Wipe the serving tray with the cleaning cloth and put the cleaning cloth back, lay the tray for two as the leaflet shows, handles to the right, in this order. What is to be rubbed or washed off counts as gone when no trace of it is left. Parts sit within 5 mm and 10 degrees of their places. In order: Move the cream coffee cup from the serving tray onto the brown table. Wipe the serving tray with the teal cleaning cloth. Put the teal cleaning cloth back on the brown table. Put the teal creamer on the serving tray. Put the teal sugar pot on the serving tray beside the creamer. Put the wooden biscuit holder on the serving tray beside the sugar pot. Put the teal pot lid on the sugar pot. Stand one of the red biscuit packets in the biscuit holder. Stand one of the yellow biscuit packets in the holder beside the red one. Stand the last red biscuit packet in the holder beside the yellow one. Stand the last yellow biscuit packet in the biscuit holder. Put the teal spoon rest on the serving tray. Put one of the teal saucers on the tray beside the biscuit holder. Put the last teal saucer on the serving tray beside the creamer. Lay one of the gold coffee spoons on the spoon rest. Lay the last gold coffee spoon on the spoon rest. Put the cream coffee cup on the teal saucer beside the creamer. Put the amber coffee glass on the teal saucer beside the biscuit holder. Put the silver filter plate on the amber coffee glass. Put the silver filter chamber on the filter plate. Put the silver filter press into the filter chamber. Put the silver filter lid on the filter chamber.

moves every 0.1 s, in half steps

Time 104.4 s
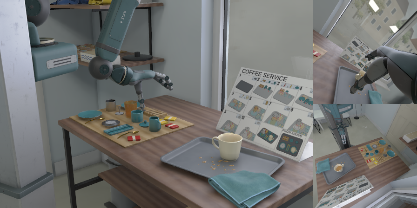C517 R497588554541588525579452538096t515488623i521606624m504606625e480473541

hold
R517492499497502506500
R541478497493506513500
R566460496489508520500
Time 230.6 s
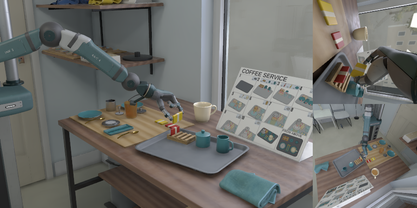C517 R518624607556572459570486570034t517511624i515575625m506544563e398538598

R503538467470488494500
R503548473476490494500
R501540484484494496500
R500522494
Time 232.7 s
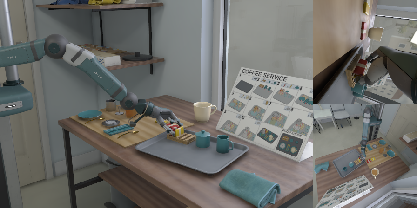C517 R518639602565558452562495578034t516511624i515576625m506544563e401549597

Rt500506500i501494499
Rt500501500i500499500
Rt500498500i500502500
Rt500496500i500504500
Rt500492500i500512500m500499503
Rt499493500m500500506
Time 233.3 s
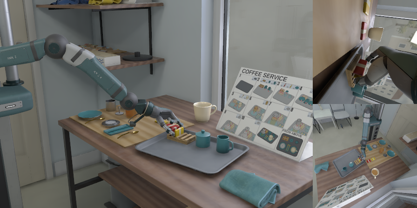C517 R518639602565558452562495578041t516507624i515581626m506544563e401549597

Rt499499500i500507500m500498507
Rm500500506
R500494500m500500505
R500482500m500501504
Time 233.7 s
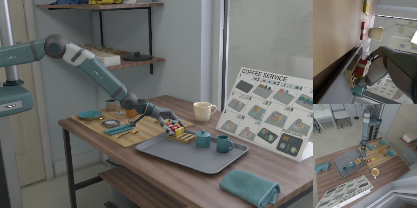C517 R518639602565558452562495578045t515505624i515588626m506543571e401548597

R497470506503502503500
R498462514512504508500
R497464527519508515500t500505500i501496500
R497472535523510519500
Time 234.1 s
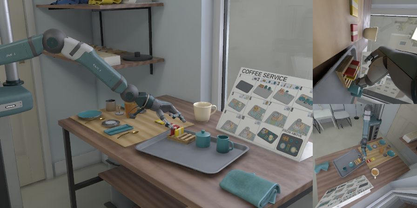C517 R518633604562563453564493576045t515506624i515588626m506544574e400543598

R494480541526512522500i500496500
R493488543529514524500t500504500i500495500
R494490544529516524500t500504500
R494494544526518525500t500501500i500499500
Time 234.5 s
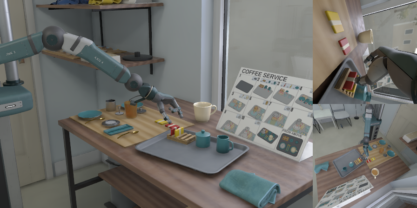C517 R516630614545582463573490567035t515512624i515581626m506544574e399541601

R494498544526518525500t500505500i500495500m500500499
R494500544525520523500t500501500i500498500m500499500
R496504545523520525500t500505500i500494500m500500499
R496508545522520526500t500499500i500501500m500500501
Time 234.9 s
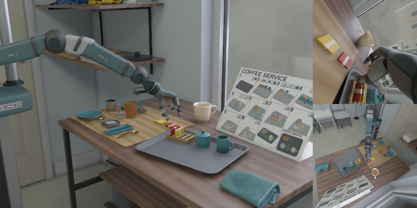C517 R514630623525593475584493554030t515515624i515578626m506543574e400546604

R496520543519520523500t500499500
R494532538518520519500
R495536528513516515500
R498526514
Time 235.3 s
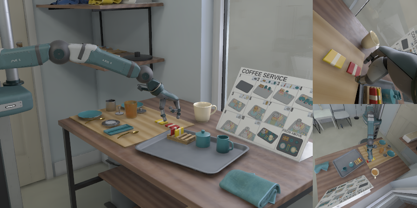C517 R513636631508598484591500542032t515514624i515579626m506544574e402557607

R499514504
R500504500
R500502500
R500502500
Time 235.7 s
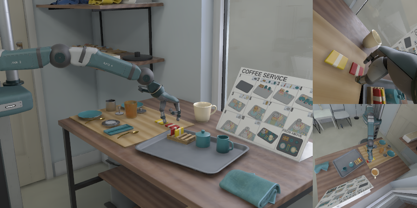C517 R513638632507599485591500541032t515514624i515579626m506544574e402559607

hold
R500500500
hold
hold
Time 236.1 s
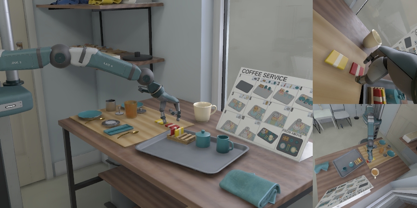C517 R513638632507599485591500541032t515514624i515579626m506544574e402560607

hold
R499502501496492496500
R499504501490484493500
R497506503484478491500
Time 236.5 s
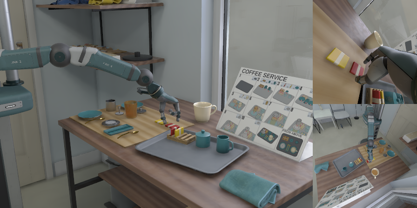C517 R513639632510598482589499546032t515514624i515579626m506544574e402559607

R497508503483474489500
R497512503483476489500
R497514503484480491500
R499518501490486493500
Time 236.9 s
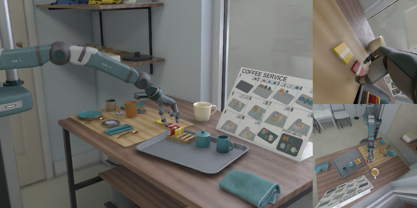C517 R513641632522594472579500561032t515514624i515579626m506544574e401557608

R499522501
R500518500499498499500
hold
hold
Rt500505500i500495500
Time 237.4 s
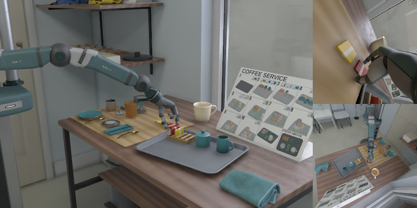C517 R513644632524593471578500563032t515514624i515579626m506544574e401559608

hold
Ri500495500
Rt501505500i500494500
Ri500494500
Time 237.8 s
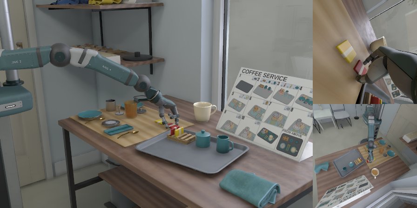C517 R513644632524593471578500563027t514518624i515575626m506544574e401559608

Rt501504500i500494500
Rt501505500i501493500
Rt501503499i501496499
Rt501506499i501493498m500500498
Rt501510498i501489497m500500497
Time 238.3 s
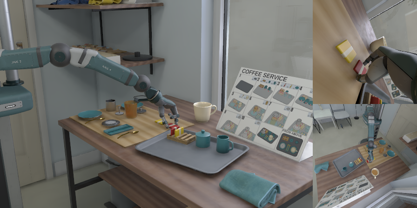C517 R513644632524593471578499563023t514519624i515570625m506544573e401559608

Rt501511498m500500497
Rm500500497
Ri502490498m500500497
Rm500500497
hold
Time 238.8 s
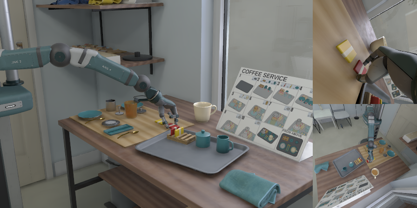C517 R513644632524593471578500563022t514520624i515570625m507544570e401559608

R499502501500498500500m500500497
R499504504496492496500
R499504504491486492500
R497504506487482488500m500500497
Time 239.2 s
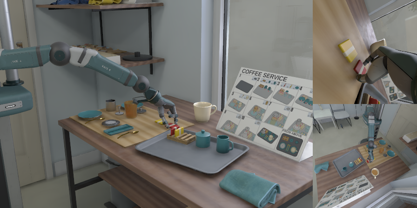C517 R513644633530590469574499568022t514520624i515570625m507544566e401558609

R499504507485480486500
R499504507484480485500
R499504507485480484500t502511498i501490498m500501498
R497504506485482484500
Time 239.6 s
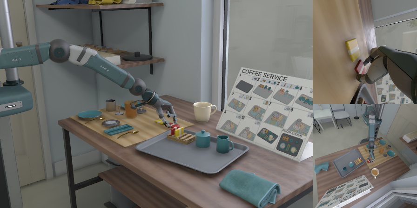C517 R514644634544582464563500578022t515520624i515570625m507544563e401555610

R497504506485482481500
R499504504485484481500
R500504506485484481500t501509499i501491498
R500504506488488483500t501510499i501490498
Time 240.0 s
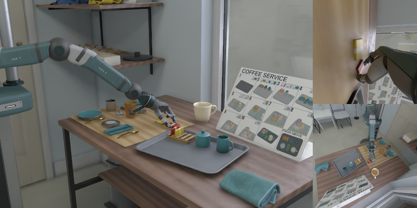C517 R514644635559571462554500584023t515520624i515570625m507545563e400553611

R499504504491490486500t501509499i501491499
R499502501495494490500t501511498i501490498
Rt501509498i501491498
Rt501510498i501490498
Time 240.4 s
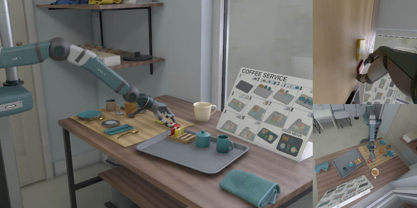C517 R514644635564567462551500586023t515520624i515570625m507545563e400553611

Rt501507499i501494499
R500500500t501505499i501496499m500500502
Rm500499503
Rt500503500i500498500m500500501
Rt500501500i500499500m500500498
Rt500498500i500502500
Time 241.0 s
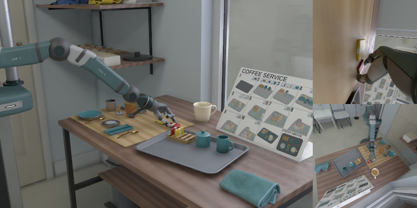C517 R514644635564567462551500586024t515519624i515571626m507545563e400553611

Rt500496500i500504500
Rt500493500i500509500m500499503
Rt500495500i500509500m500499506
Rt500498500i500506500
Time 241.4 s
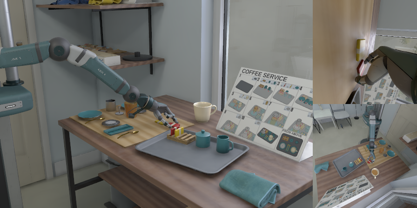C517 R514644635564567462551500586034t514513624i515580625m507543566e400553611

Ri500501500m500500506
R500494500m500500506
R500482500
R500470500504502501500i500499500m500500503
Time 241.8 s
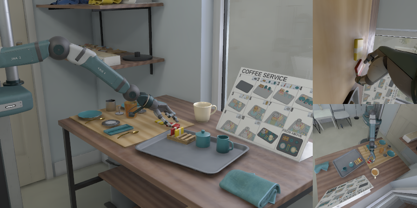C517 R514642636564567462551500586033t515513624i515580625m507543573e400552611

R500464497510508504500
R503464497519514506500t500495500i500505500
R503472497526518508500
R501480496530522509500
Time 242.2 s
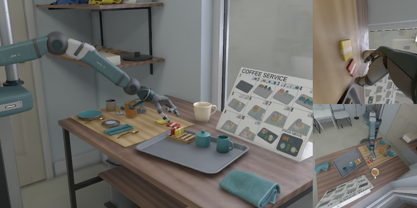C517 R514636635557575466560490579039t514510624i515584626m507543574e399547610

R501488496531522510500
R501492496531522510500
R501494496530522509500
R501494496530522509500
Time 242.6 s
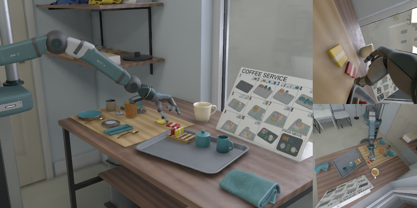C517 R514635635547585476573479565040t514509624i515585625m507543574e399546609

R500496494530524509500
R501498493531524507500
R501498493531524507500
R501498496530524509500
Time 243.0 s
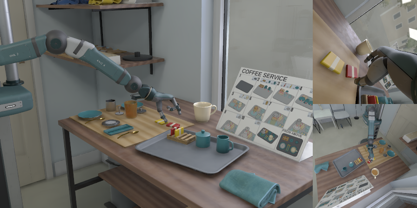C517 R514635634539591487583471548040t514509624i515585625m507543574e399546608

R501498496530522509500
R500500494530524509500
R500500494531524507500
R500498494531524507500
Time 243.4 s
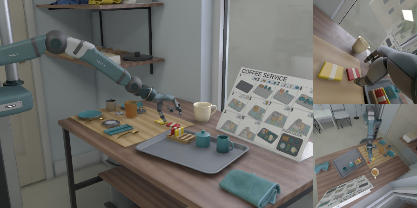C517 R514635634532595504592468523040t514509624i515585625m507543574e399546606

R500498494530524506500
R501500493529524508500
R500500494530524509500
R500500494530524509500
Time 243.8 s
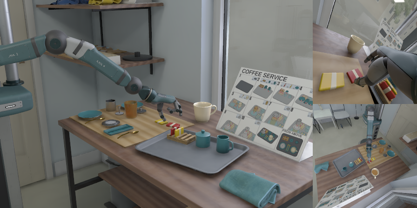C517 R514635633528594520596471500040t514509624i515585625m507543574e399545605

R498500493530524506500
R498502493530524506500
R500502494530524506500
R500502494530524506500
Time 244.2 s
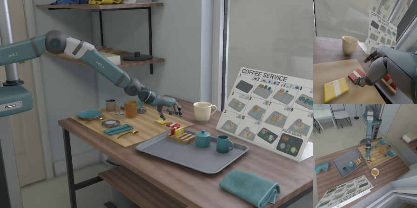C517 R514635633529589535595478478040t514509624i515585625m507543574e400545604

R498502493531524507500
R497504494530524509500
R497506494529524508500
R498510493527522506500
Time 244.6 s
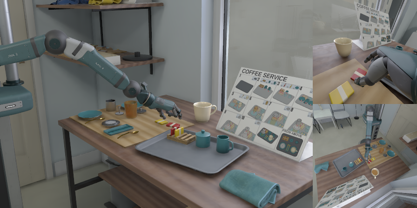C517 R513635632531583547591489461040t514509624i515585625m507543574e400545604

R500514494526520505500
R500514497520516505500
R499510499511510502500
R499506499
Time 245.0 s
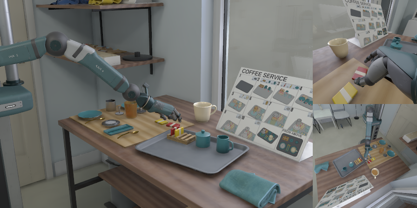C517 R513638632534576555586498449040t514509624i515585625m507543574e400547603

R499504499
R500504500500500500500
hold
hold
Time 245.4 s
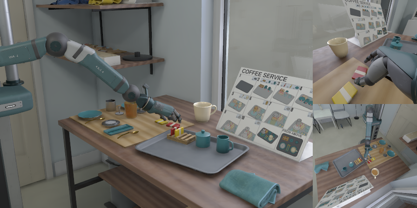C517 R513639632534576555586498449040t514509624i515585625m507543574e400548603

hold
R499512499
R497526500
R497532500
R497526500
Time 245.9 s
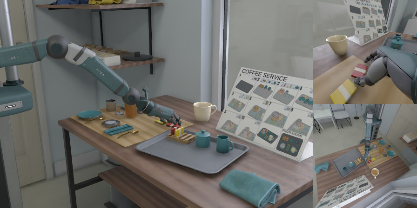C517 R513643632534576555586498449040t514509624i515585625m507543574e401551604

R499514499
hold
hold
Rt499507500i500495500
hold
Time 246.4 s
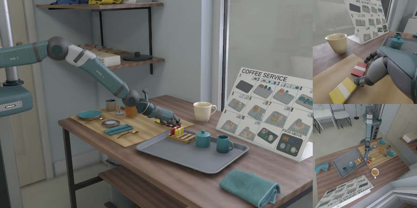C517 R513644632534576555586498449040t516509624i515585625m507543574e401552604

hold
Ri500495500
Rt498504500i500495500
Rt498501500i500498500
Rt499506500i501496500m500500499
Rt499510499i501492499m500500497
Rt499511499i501491499
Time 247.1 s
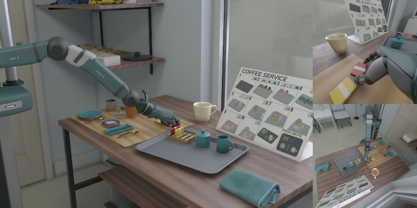C517 R513644632534576555586498449033t517513624i515579626m507543573e401552604

Rt498513499i500489499m500500497
Rt498512499m500500497
Rm500500497
Ri501489498m500500497
R500500497
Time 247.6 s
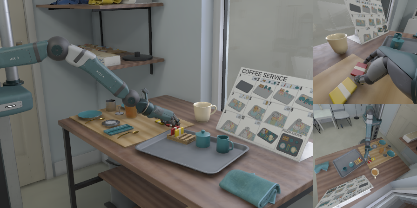C517 R513644632534576555586498449032t517514625i515578626m507544568e401552604

R500474497m500500497
R501442496496496499500
R504416490486490495500
R505414486477486495500t501512499i501490499m500501498
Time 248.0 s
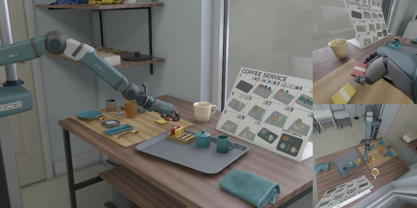C517 R513634631534578553587495452032t515514625i515578625m507544565e399544603

R506432481472482495500
R506454481470480494500
R506472481469480493500
R506482481469480493500
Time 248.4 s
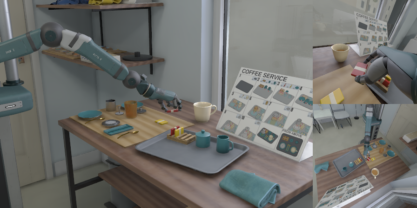C517 R514624627531586540593482467032t515514625i515578625m507545564e397537601

R508488480467480494500
R508494480469480495500
R506498481470480494500
R505500483470480494500
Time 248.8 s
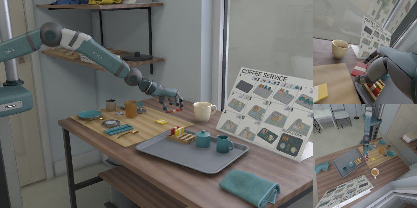C517 R516622622530592526595474483032t516514625i515578625m507545564e398537600

R506498481469480493500
R506498481467480494500t502512499m500501499
R506500481469480495500
R505500480469480495500
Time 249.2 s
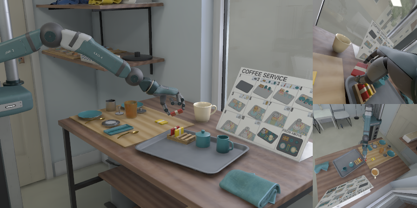C517 R517622618531595507595468507032t516514625i515578625m507545563e398538599

R505500480470480494500
R505498480470480494500
R505500480469480495500
R505500480469480495500
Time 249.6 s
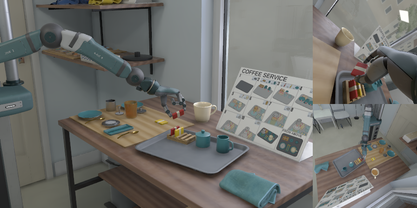C517 R518622613535593493591468525032t517515625i515578625m507546563e398539598

R505502480467480494500
R504502481467480494500
R504502481469480495500
R505500480469482495500
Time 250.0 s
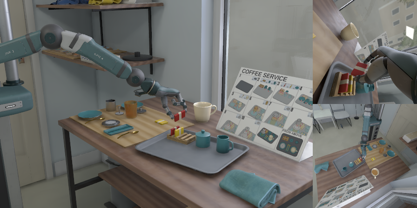C517 R520623608541588475584474547032t517515625i515578625m507546563e399539597

R505502480469482495500
R505504480469482495500
R505506480469482495500
R505510480467482494500
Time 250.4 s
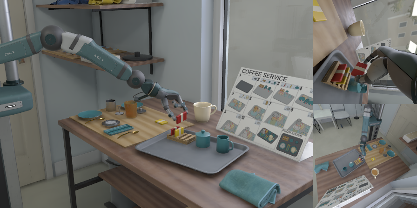C517 R521623604548579462576484563032t517515625i515578625m507546563e399541596

R505516480467480494500
R504524479467482497500
R504538481470484497500
R504548484476488497500
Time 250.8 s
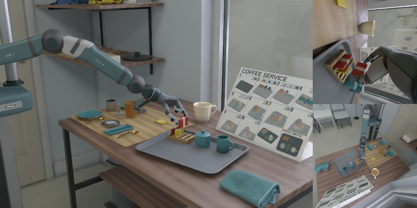C517 R522627600555569453568496573032t517515625i515578625m507546563e400544596

R501540490486492498500
R501522496
R499508499
hold
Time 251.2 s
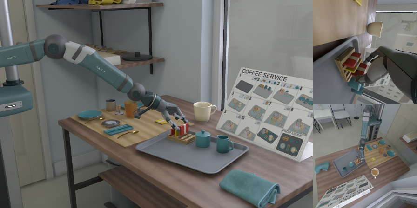C517 R523634598558564450564502577032t517515625i515578625m507546563e402549595

R500502500
hold
hold
hold
R499502499503502503500
